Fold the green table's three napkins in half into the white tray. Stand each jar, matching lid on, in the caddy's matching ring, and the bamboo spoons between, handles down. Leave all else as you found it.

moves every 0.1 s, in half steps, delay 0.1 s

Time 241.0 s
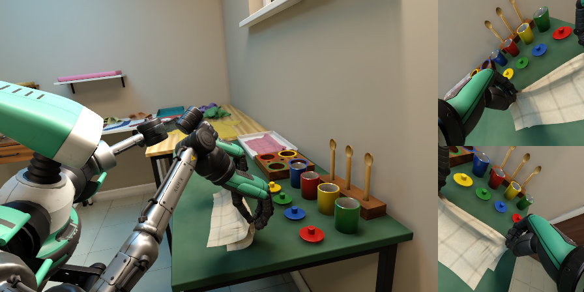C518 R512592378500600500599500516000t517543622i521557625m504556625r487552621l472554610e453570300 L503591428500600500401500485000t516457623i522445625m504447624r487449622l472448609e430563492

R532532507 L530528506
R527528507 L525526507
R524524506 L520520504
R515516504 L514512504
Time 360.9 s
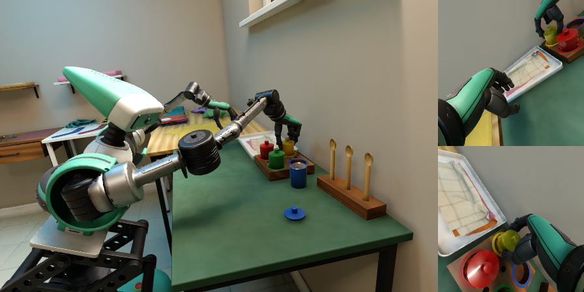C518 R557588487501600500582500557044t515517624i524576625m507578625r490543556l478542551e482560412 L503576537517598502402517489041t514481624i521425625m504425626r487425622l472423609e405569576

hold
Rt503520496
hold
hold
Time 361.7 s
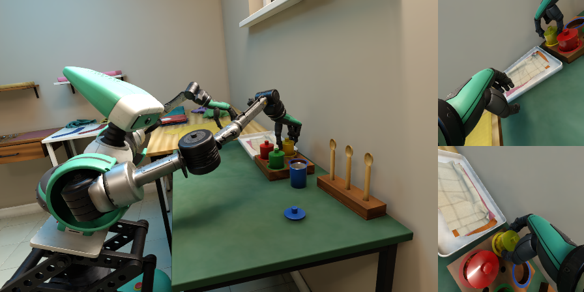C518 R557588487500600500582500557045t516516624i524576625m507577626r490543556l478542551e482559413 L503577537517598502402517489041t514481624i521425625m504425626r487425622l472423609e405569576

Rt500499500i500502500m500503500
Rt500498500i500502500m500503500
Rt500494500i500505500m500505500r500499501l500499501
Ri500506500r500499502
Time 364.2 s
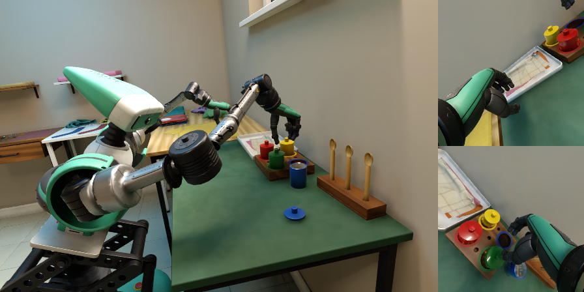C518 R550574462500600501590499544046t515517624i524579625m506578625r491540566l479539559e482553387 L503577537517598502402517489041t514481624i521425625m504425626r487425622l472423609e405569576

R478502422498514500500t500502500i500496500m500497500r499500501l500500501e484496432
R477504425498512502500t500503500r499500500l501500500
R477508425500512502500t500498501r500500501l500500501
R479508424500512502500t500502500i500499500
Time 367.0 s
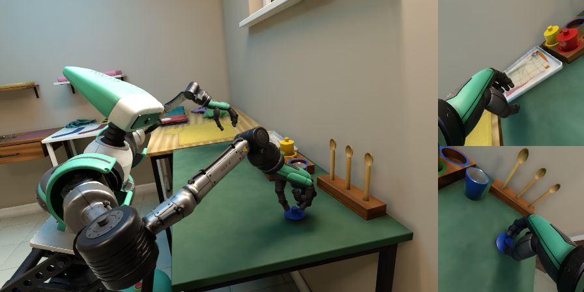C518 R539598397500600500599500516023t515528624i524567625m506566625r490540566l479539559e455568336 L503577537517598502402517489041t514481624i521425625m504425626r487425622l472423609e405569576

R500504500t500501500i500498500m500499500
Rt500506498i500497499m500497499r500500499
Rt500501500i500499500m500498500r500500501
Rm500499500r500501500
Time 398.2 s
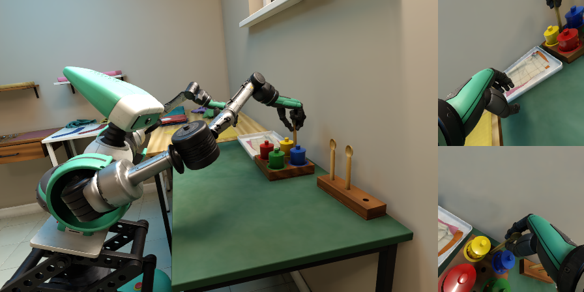C518 R562568475521598504597479515003t514538624i523556625m506556625r490543556l478542551e481551402 L503577537517598502402517489041t514481624i521425625m504425626r487425622l472423609e405569576

R498508500
R500510500
R500510500
R500512498
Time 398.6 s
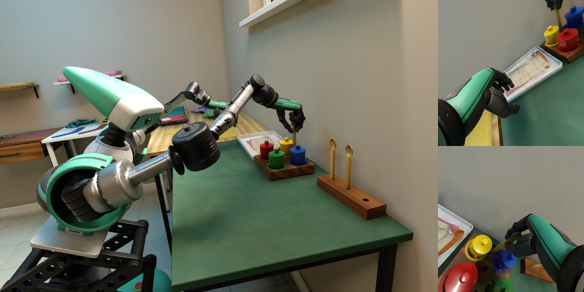C518 R561570475521598504597479515003t514538624i523556625m507556625r490543556l478542551e482552401 L503577537517598502402517489041t514481624i521425625m504425626r487425622l472423609e405569576

R498510498
R498510500
R500510500
R500512500
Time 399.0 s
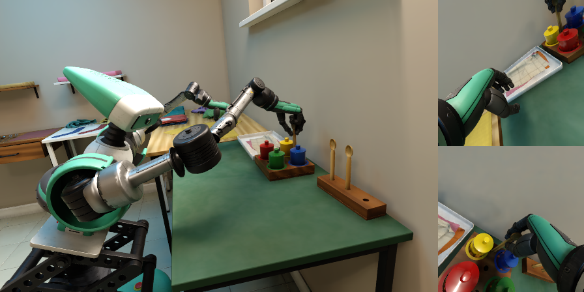C518 R561573475521598504596479515003t514538624i523556625m507556625r490543556l478542551e482553400 L503577537517598502402517489041t514481624i521425625m504425626r487425622l472423609e405569576

R500510500
R498508500
R498508498
R500508498t502512496i499492497
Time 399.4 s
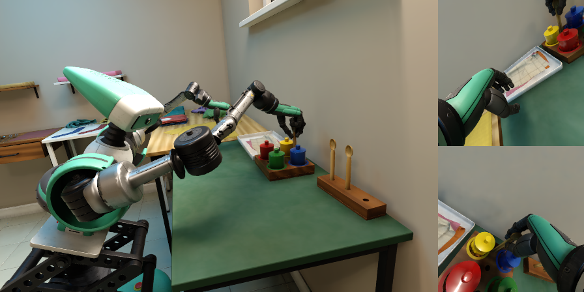C518 R561575475521598504596479515003t514538624i523556625m507556625r490543556l478542551e483554400 L503577537517598502402517489041t514481624i521425625m504425626r487425622l472423609e405569576

R500498500
hold
hold
hold
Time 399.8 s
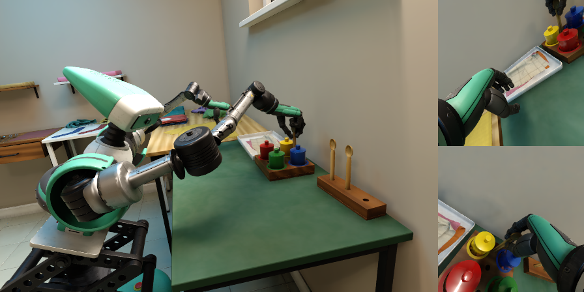C518 R561575475521598504596479515002t515538624i524556625m507555625r490543556l478542551e483554400 L503577537517598502402517489041t514481624i521425625m504425626r487425622l472423609e405569576

hold
hold
Rt501509497i498494497m499496498
Rt500503499i499498499m500499499
Rt500499500i500501500m500501500
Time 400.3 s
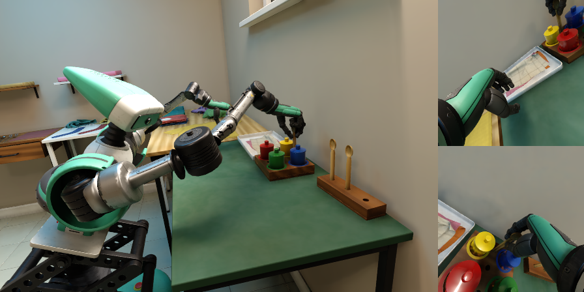C518 R561575475521598504596479515003t515538624i524556625m506555625r490543556l478542551e483554400 L503577537517598502402517489041t514481624i521425625m504425626r487425622l472423609e405569576

Rt500499500i500501500m501502500
Rt500498500i500502500m500502500
Rt500498500i500502500m500503500
Rt500494500i500506500m500506500r500499501l500499501
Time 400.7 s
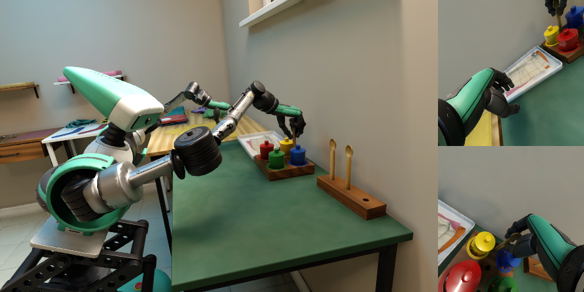C518 R561575475521598504596479515007t515535624i524558625m507558625r490543556l478542551e483554400 L503577537517598502402517489041t514481624i521425625m504425626r487425622l472423609e405569576

Rt500490500i500510500m500511500r500498504
Rm500509500l500499504
Rr500499507l500499504
Rl501499506
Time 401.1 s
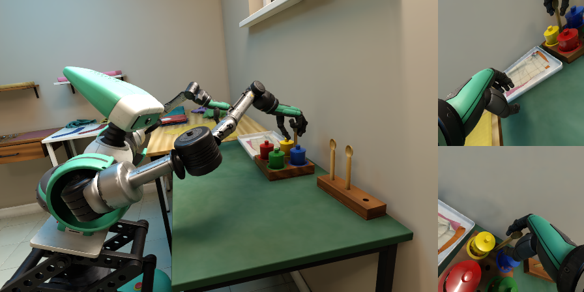C518 R561575475521598504596479515026t515526624i524567625m507568625r490541560l478540553e483554400 L503577537517598502402517489041t514481624i521425625m504425626r487425622l472423609e405569576

Rr500500504
Rr500500502l501499504
Rr500500502l500500502
hold
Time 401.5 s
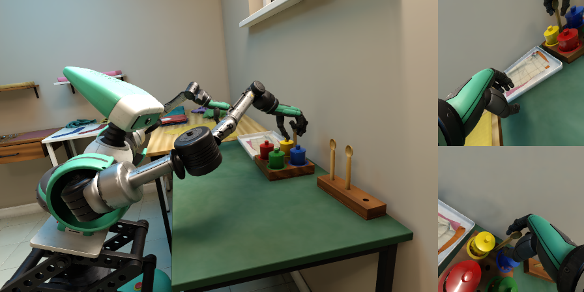C518 R561575475521598504596479515028t515525624i524568625m507569625r490541565l479539559e483554400 L503577537517598502402517489041t514481624i521425625m504425626r487425622l472423609e405569576

hold
R500492500
R500480500
R498462500
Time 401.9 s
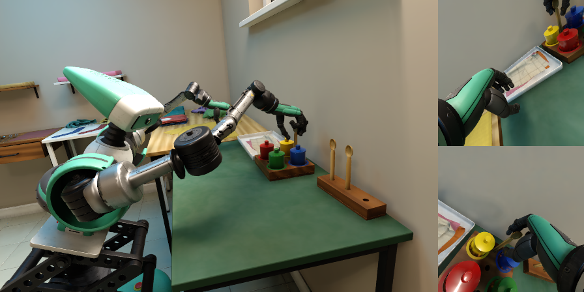C518 R561574475521598504597479515028t515525624i524568625m507569625r490541566l478539559e483554400 L503577537517598502402517489041t514481624i521425625m504425626r487425622l472423609e405569576

R498448498
R499434494498500500500
R502432488t501501500
R511446464500500500500m500499500
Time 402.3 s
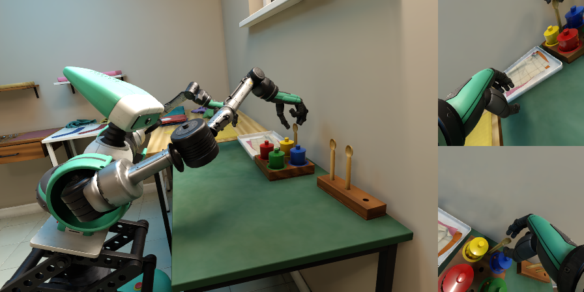C518 R561563475520598503597479516028t515525624i524568625m507569625r490541566l478539559e481550403 L503577537517598502402517489041t514481624i521425625m504425626r487425622l472423609e405569576

R519468438m499500500
R523486426t500505499i499498500m499498500r500500499e504498447
R521496424t500501500i500501500m499500500r500499500e503502441
R519498424500500498500t500504500i500498500m500498500r500500499e501504439
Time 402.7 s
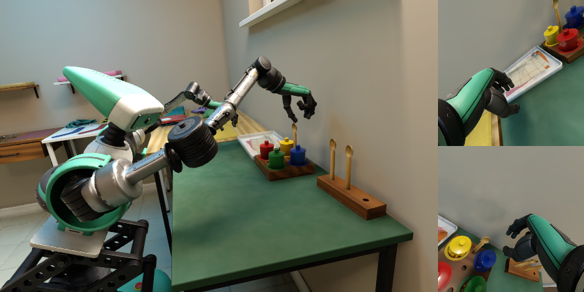C518 R565557462520598503597479515025t515528624i524568625m506568625r490541566l478539559e480548398 L503576537517598502402517489041t514481624i521425625m504425626r487425622l472423609e405569576

R519500424500500498500t500499500i500501500m501500500r500500501
R519498426t500499500i500499500
R519498424502500498500
R517500425i500499500
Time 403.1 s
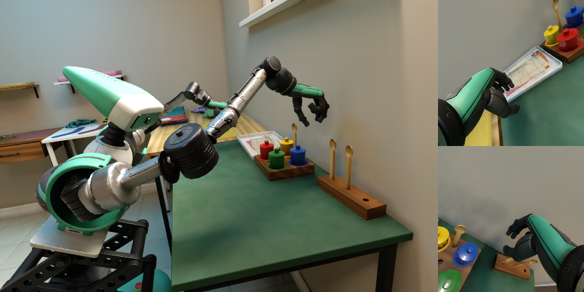C518 R569557446522598504596478516025t515528624i524568625m507567625r490540566l478539559e481549386 L503577537517598502402517489041t514481624i521425625m504425626r487425622l472423609e405568576

R519498424m500499500
R519498426500500498500e492504459
R519500424m499500500
R519500424t500504500i500498500m499498500r500500499
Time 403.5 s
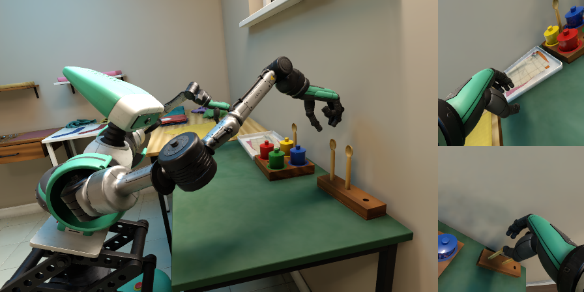C518 R573557430523597504596476515024t515527624i524567625m507567625r490540566l478539559e479551376 L503577537517598502402517489041t514481624i521425625m504425626r487425622l472423609e405569576

R520500428t500501500i500499500m500499500
R518506435500500498500t500503500i500499500m500498500
R516512443t500499500m501500500
R510510460
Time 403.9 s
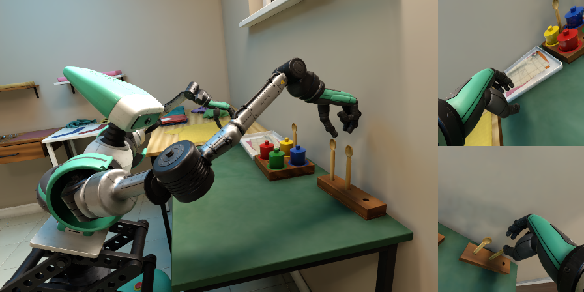C518 R577558415524597504596476516021t515529624i524566625m506565625r490540566l478539559e478554370 L503577537517598502402517489041t514481624i521425625m504425626r487425622l472423609e405569576

R506504475t500498500m500501500
R502502490
hold
hold
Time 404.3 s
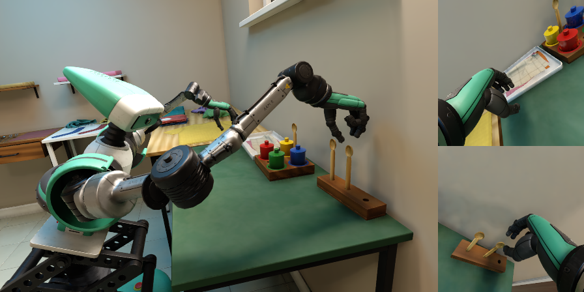C518 R578559411524597504596476516023t515528624i524566625m506566625r490540566l478539559e477555367 L503577537517598502402517489041t514481624i521425625m504425626r487425622l472423609e405569576

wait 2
R498504502
R498512502
R498522502
R498526502e496504488
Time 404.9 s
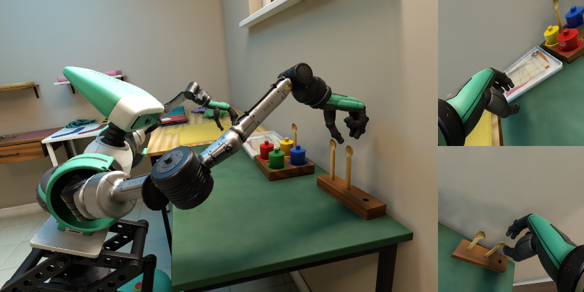C518 R578561411524597504596476516023t515528624i524566625m506566625r490540566l478539559e477556367 L503577537517598502402517489041t514481624i521425625m504425626r487425622l472423609e405569576

R498530500e496506486
R498532500502500500500
R500540498
R502538500
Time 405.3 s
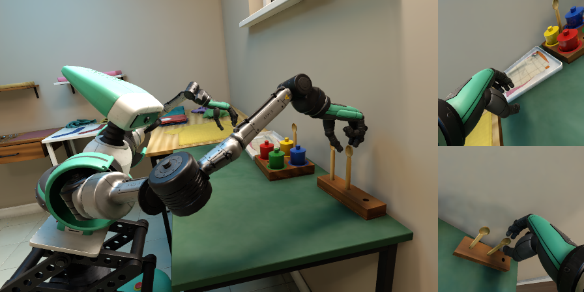C518 R578567411524597504596476515023t515528624i524566625m506566625r490540566l478539559e477558364 L503576537517598502402518489041t514481624i521425625m504425626r487425622l472423609e405568576

R500534500
R498528500
R498522500
R500516500
